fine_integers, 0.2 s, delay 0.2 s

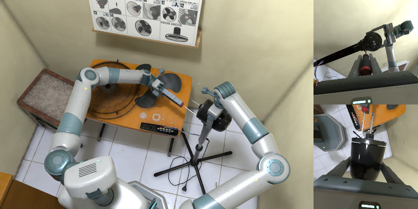R 625 -214 983, 1 -3 -100, 97 -23 1, 108. L 640 -15 923, -23 -97 6, -21 11 97, 30. Base. Camera 29 -257 2259, 37 23 -90, 48 -88 -3
62481,-21358,98327,24388,19383,-202,10769,64040,-1532,92339,14713,-3415,-13,2956,0,0,0

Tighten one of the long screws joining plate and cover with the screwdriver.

62581,-21335,98331,24464,19307,-199,9771,63959,-2139,92434,13246,-7663,4724,24,1,8,5
